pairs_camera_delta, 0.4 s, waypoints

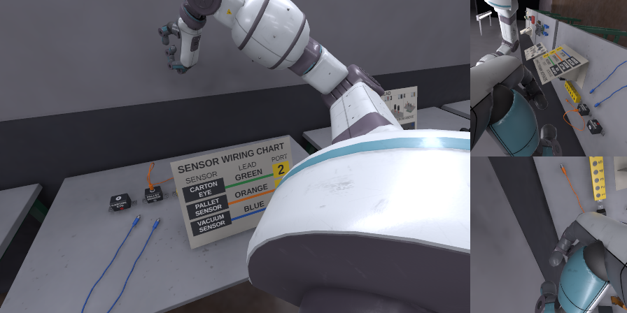R -221 -334 605, -84 -21 49, 13 80 58, 15, tips 24 33 133, 26 83 135, 9 55 93. L -574 174 224, -6 2 100, -99 13 -6, 15, tips 24 -33 133, 26 -83 135, 9 -54 93. Base. Head -61 39. Camera 647, 0 -77 -63

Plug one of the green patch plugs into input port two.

R: position x=+74 y=+21 z=+32 rotation rx=-17.2 ry=+16.4 rz=+4.3 grip=+1 thumb thumb_x=+0 thumb_y=+0 thumb_z=+0 index index_x=+0 index_y=+0 index_z=+0 middle middle_x=+0 middle_y=+0 middle_z=+0 | L: position x=+0 y=+0 z=-1 grip=+1 thumb thumb_x=+0 thumb_y=+1 thumb_z=+0 index index_x=+0 index_y=+1 index_z=+0 middle middle_x=+0 middle_y=+0 middle_z=+0 | base forward=+0 left=+0 turn_left=+0.0
